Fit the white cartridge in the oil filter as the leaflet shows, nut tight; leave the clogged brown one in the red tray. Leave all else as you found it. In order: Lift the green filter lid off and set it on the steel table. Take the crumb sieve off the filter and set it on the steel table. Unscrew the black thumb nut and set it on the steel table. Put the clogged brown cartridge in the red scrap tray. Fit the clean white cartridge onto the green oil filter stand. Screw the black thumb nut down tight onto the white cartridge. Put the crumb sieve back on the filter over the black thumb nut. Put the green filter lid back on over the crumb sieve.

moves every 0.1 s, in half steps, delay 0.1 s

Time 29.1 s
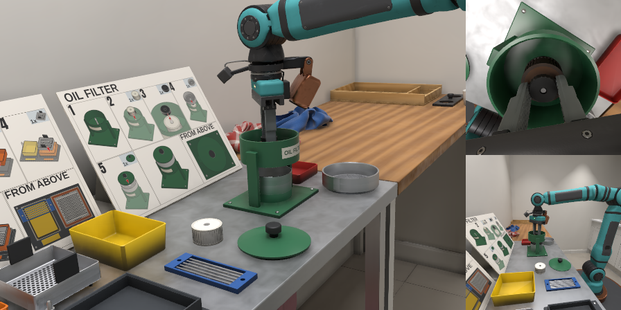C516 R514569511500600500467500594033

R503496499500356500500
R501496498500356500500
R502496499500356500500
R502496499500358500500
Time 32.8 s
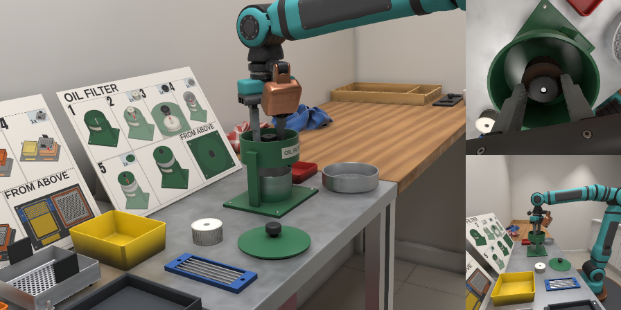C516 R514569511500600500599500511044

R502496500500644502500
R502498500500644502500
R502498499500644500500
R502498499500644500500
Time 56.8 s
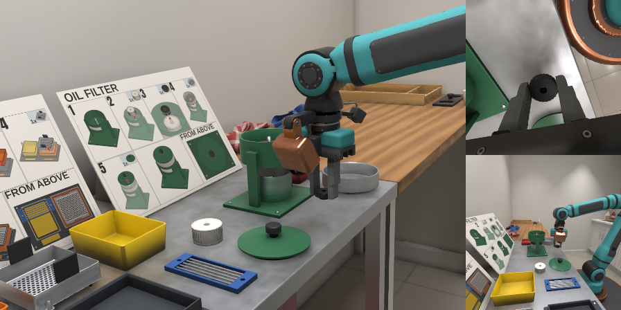C516 R538595480500600500564500424032

R501536498
R501524498
R501514498
hold
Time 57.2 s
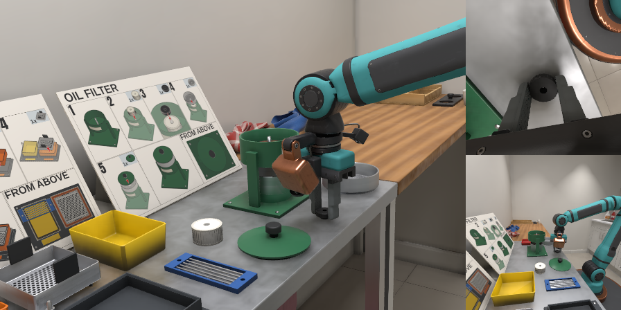C516 R538600480500600500563500422032

hold
R501498498
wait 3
R501498498500500500522
hold
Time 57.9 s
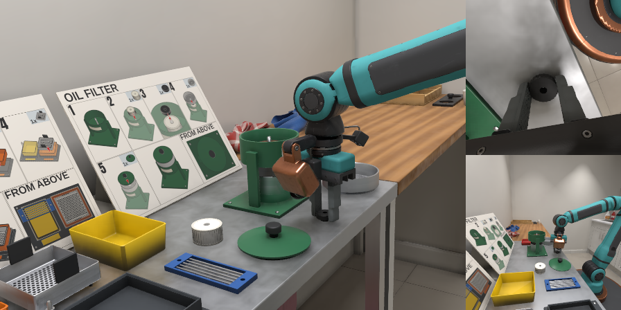C516 R538600480500600500563500422034

hold
hold
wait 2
R502480501
R502458501500502500500
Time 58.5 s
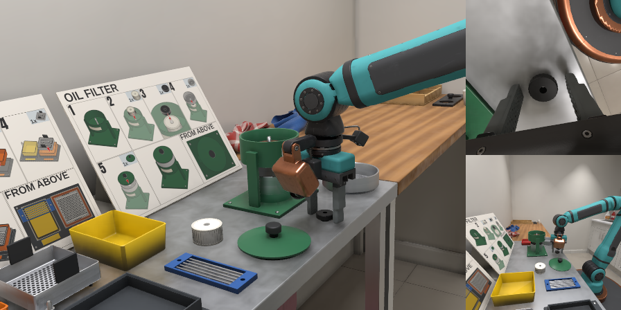C516 R538600480501600500563500422054

R502428501500512503500
R500406500500522500514
R498390503500534500500
R494382508500540500500
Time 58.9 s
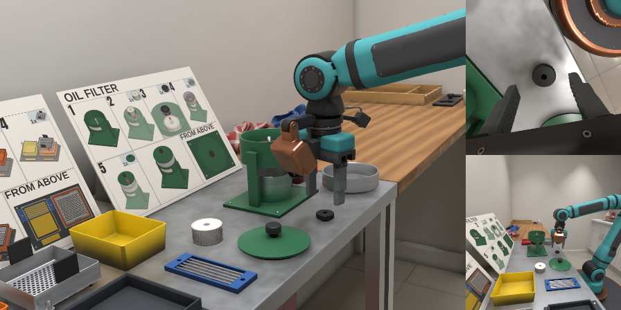C516 R538584481500600500552500415068

R491382513500544500500
R487386518500546500500
R481392524500548500500
R476400533500548500500
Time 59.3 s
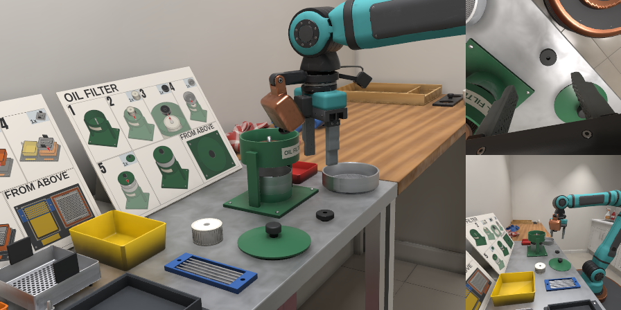C516 R536567483500600500531500405068

R468412544500548500500
R459428556500546500500
R451452568500546500500
R443476576500544500500
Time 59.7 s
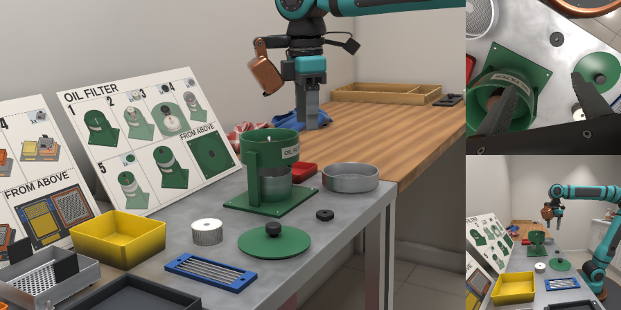C516 R529554492499600500505500400068

R438498585500546500500
R436514587502544500500
R441530579502540500500
R453540564502534500500
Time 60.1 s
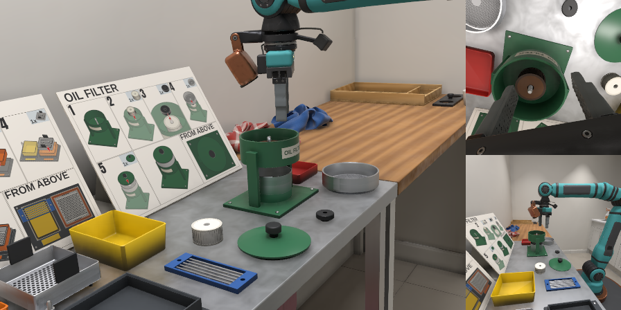C516 R518557507500600500477500403068

R470538541500524500500
R485530523500514500500
R496518507
hold
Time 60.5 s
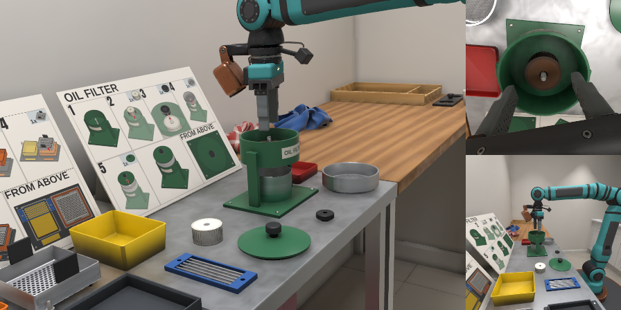C516 R515562512500600499468500405068

hold
hold
R499516498
R499534496
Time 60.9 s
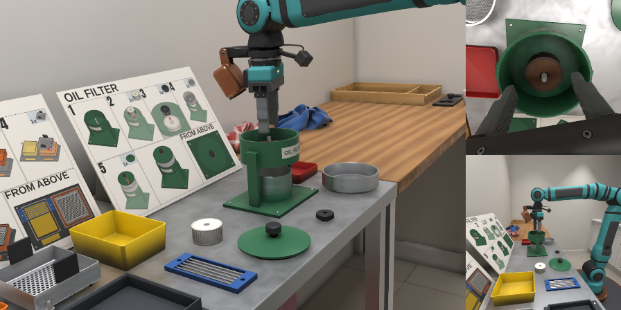C516 R515562512500600500468500405068

R499550496
R501554497
R501548497
R502540499
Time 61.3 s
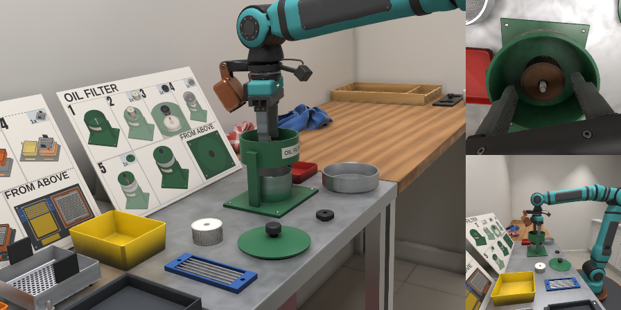C516 R514571511500600500468500405068

R501524497
hold
hold
R502498499501502502460
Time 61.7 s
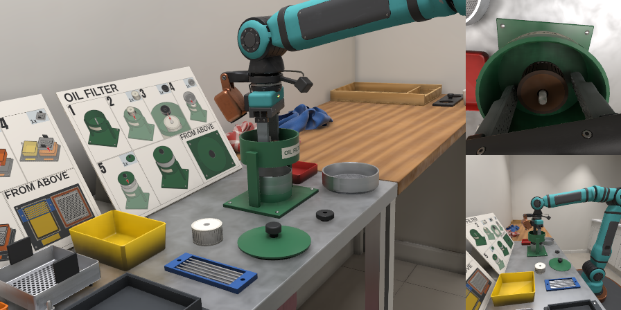C516 R514574511500600500468500405068

R500498500501502502460
R500498500500500500460
R502498499502500499490
R502498499502500499490
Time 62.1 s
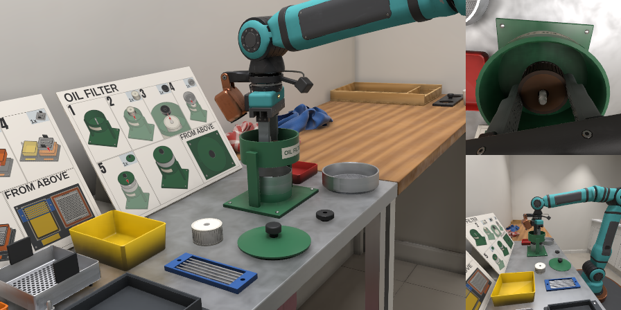C516 R514575511500600500468500405051

R502498499500500500490
hold
hold
hold
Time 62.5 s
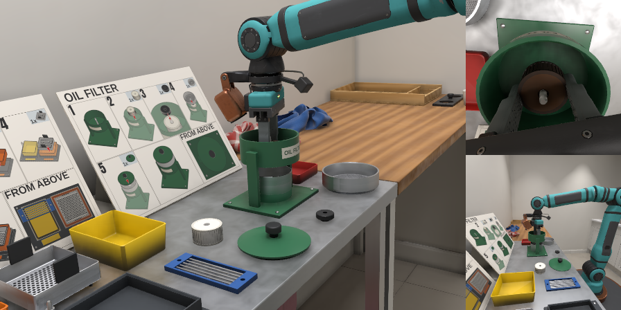C516 R514575511500600500468500405051

R501498497
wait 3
R502480499
R502464499
R502446499
R501440497
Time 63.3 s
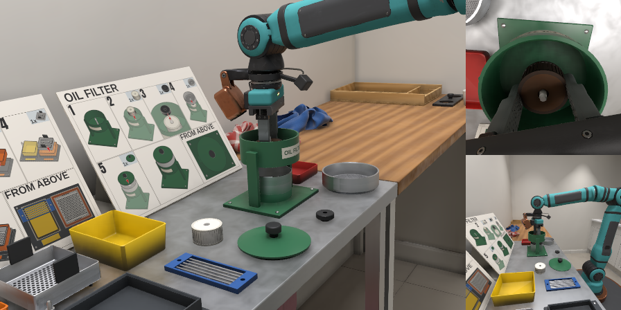C516 R514571511500600500468500405051

R502436499
R503440503
R507446521500502500500
R515454544
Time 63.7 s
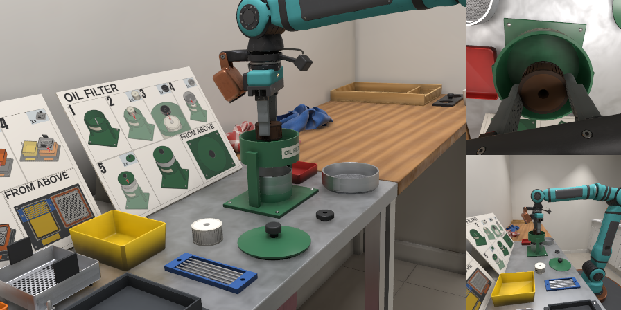C516 R515561512500600500468500405051

R524466576500504500500
R533478603500506500500
R538498620502508499500
R538518624502510499500
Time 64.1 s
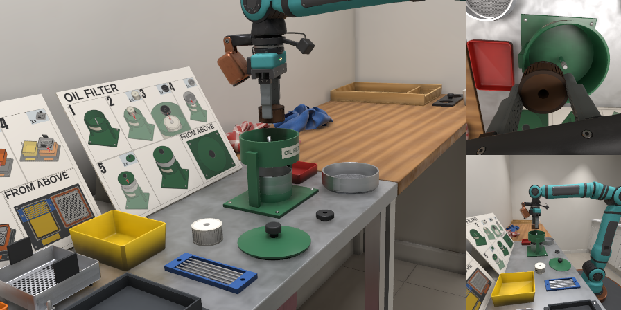C516 R519556527499600499465499406051

R537548614502510499500
R533572601502510499500
R526600580502508499500
R521614560502508499500
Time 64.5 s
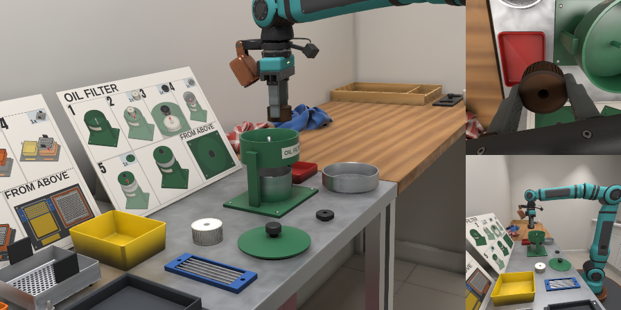C516 R524564543500600499460499408051

R512616538502508499500
R509604520
R503580507
R503554501
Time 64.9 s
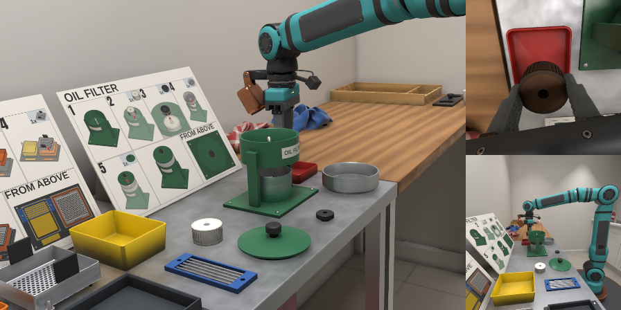C516 R526583550500600500456500410051

R502528499501502502500
hold
hold
hold
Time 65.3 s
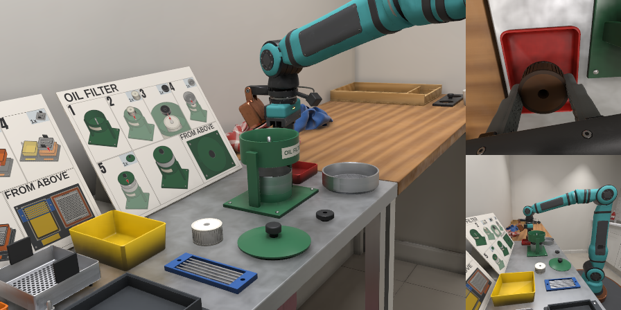C516 R526589550499600500456500410051

R499512498
R499526498
R501538497
R502540499
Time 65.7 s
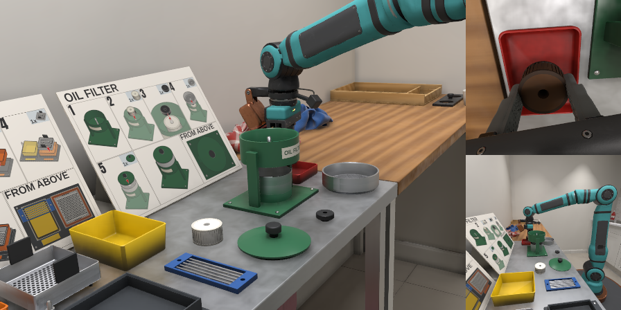C516 R526591551499600500456500410051

R502534499
R502524499
R501512497
hold
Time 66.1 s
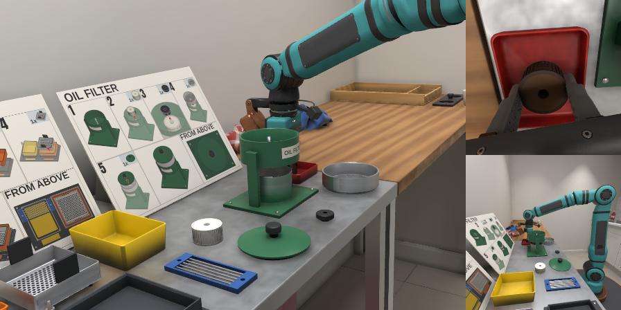C516 R526597551499600500456500410051

hold
hold
R499498498500500500511
hold
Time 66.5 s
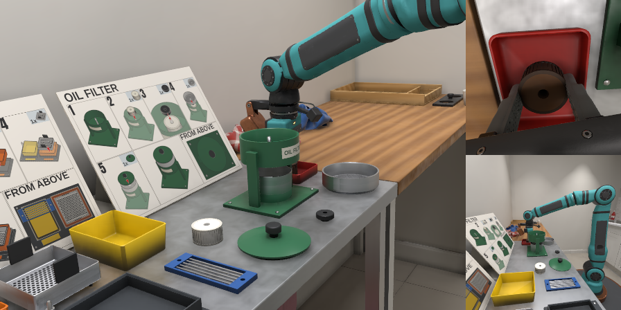C516 R526598550500600500456500410062

hold
R501498497
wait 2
R502476499
R502452499
R501420497
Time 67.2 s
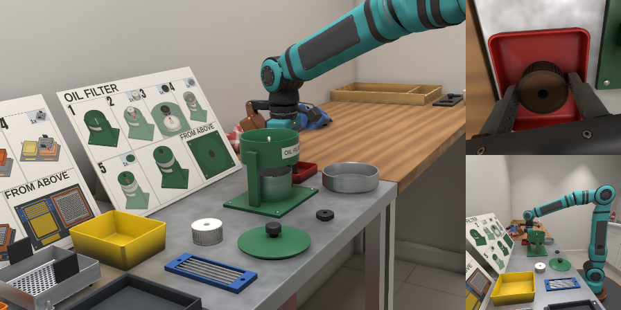C516 R526596551500600500456500410062

R499396494500500500514
R494376487
R489364478
R482362464
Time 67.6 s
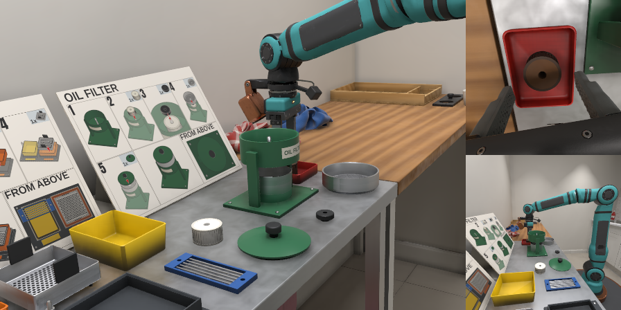C516 R526579550499600500456500410076

R476370452
R468392435
R462420423
R453452405
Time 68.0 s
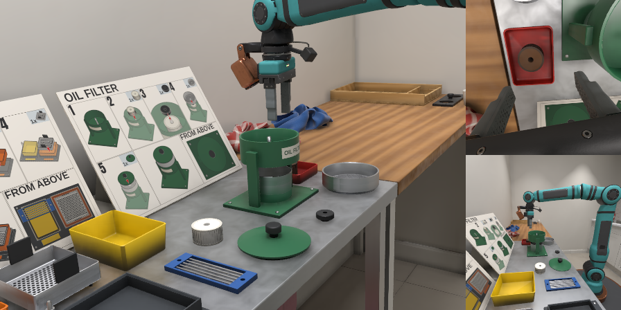C516 R520558540500600500456500410076

R444476392
R438490379500500500500
R435496374
R435498369
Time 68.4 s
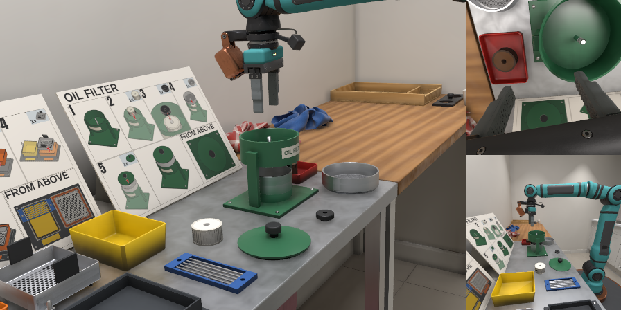C516 R512555524500600501456501410076

R435500369
R434506367
R434512370
R434522370
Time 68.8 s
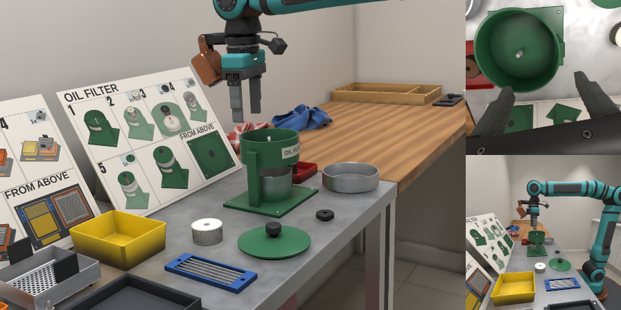C516 R499555500500600501456501410076

R435532374
R438548379
R443564385
R450586398
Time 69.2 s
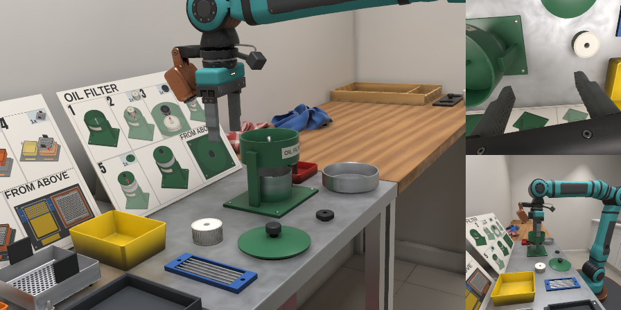C516 R490561482500600501456501410076

R457600412
R468608435
R478602455
R490582476
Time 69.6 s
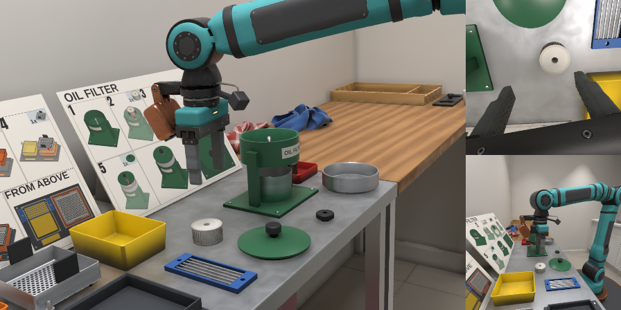C516 R483577468500600501456501410076

R496558488
R500532496
R502514499
hold
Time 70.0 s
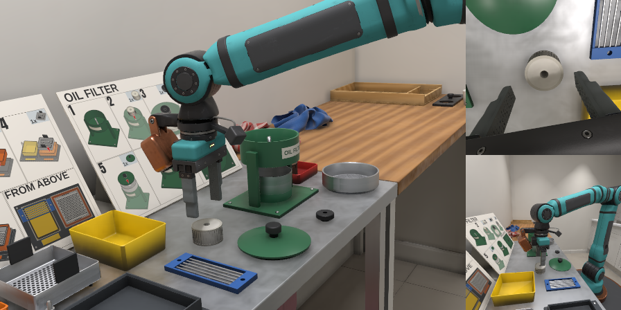C516 R482587466500600500456500410076

hold
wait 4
R501496502
hold
hold
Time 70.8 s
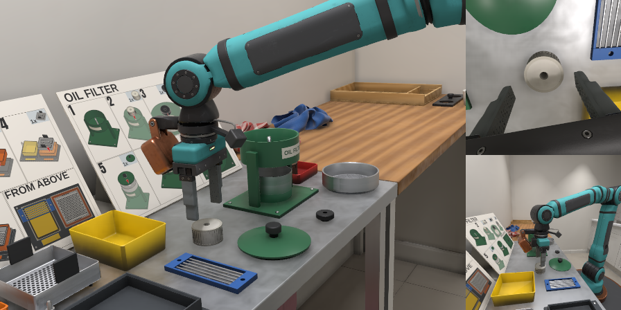C516 R482587466500600500456500410076

hold
R502514499
R503532496
R503546496
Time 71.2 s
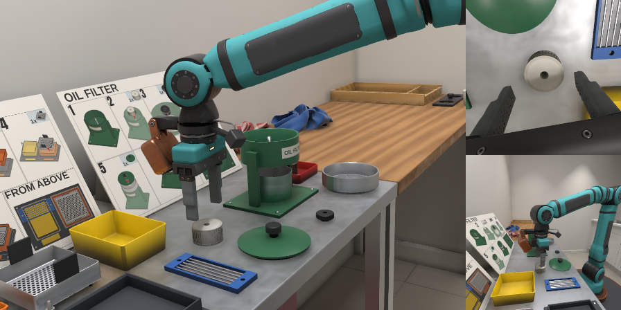C516 R482589466500600500456500410076

R503550496
R502544499
R502536499
R503522501
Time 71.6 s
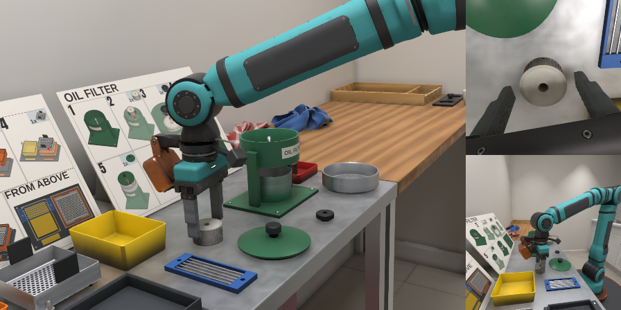C516 R482597466500600500456500410076

hold
hold
R502496499500500500460
R502496499500500500460
